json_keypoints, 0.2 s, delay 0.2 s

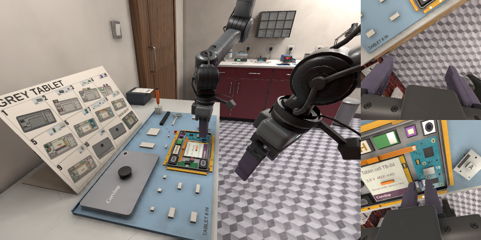R 212 -40 51, 0 0 -100, -21 -98 0, 16. L 110 214 138, 18 -21 -96, -77 -64 0, 94. Base. Camera 254 511 395, 7 -88 -47, -100 -8 -1
{"right": {"points": [212.5, -39.7, 170.7, 216.4, -21.7, 50.7, 208.6, -57.3, 50.6]}, "left": {"points": [88.4, 239.5, 252.8, 65.9, 177.5, 137.6, 153.3, 249.9, 137.5]}, "base": [0.0, 0.0, 0.000]}

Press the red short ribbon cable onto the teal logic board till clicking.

{"right": {"points": [269.1, -64.1, 172.9, 286.0, -46.9, 52.9, 252.0, -80.6, 52.8]}, "left": {"points": [88.4, 239.3, 252.9, 65.9, 177.3, 137.7, 153.3, 249.7, 137.6]}, "base": [0.1, 0.0, 0.000]}
